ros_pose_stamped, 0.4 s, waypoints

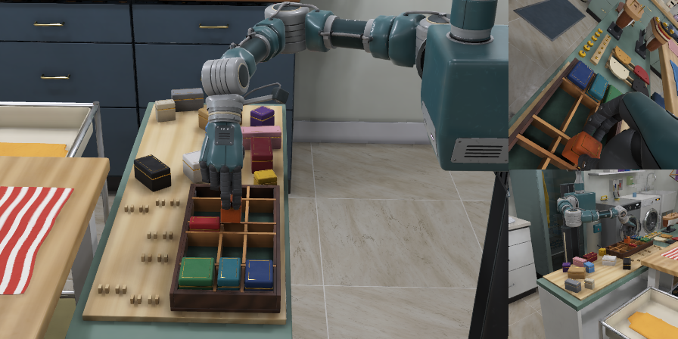R 468 75 915, 0 -1 -100, 0 100 -1, 22, tips 14 27 124, 24 65 125, 6 64 125, -10 43 56, -22 42 51. Base. Camera 411 1326 1647, 1 -88 -47, -100 -2 1
pose: {position: {x: 0.4685, y: 0.0745, z: 0.9147}, orientation: {x: 0.002, y: 1.000, z: -0.003, w: 0.000}}
gripper: {position: 0.0223}
thumb: {thumb_x: 0.0144, thumb_y: 0.0271, thumb_z: 0.1242}
index: {index_x: 0.0238, index_y: 0.0647, index_z: 0.1253}
middle: {middle_x: 0.0060, middle_y: 0.0640, middle_z: 0.1255}
ring: {ring_x: -0.0101, ring_y: 0.0432, ring_z: 0.0555}
little: {little_x: -0.0219, little_y: 0.0416, little_z: 0.0506}
base: {forward: 0.0000, left: 0.0000, turn_left: 0.000}

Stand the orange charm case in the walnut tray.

pose: {position: {x: 0.4647, y: 0.0772, z: 0.9050}, orientation: {x: -0.007, y: 1.000, z: 0.012, w: -0.015}}
gripper: {position: 0.0076}
thumb: {thumb_x: 0.0167, thumb_y: 0.0421, thumb_z: 0.1201}
index: {index_x: 0.0228, index_y: 0.0577, index_z: 0.1233}
middle: {middle_x: 0.0057, middle_y: 0.0561, middle_z: 0.1226}
ring: {ring_x: -0.0104, ring_y: 0.0426, ring_z: 0.0556}
little: {little_x: -0.0215, little_y: 0.0416, little_z: 0.0506}
base: {forward: 0.0000, left: 0.0004, turn_left: 0.000}
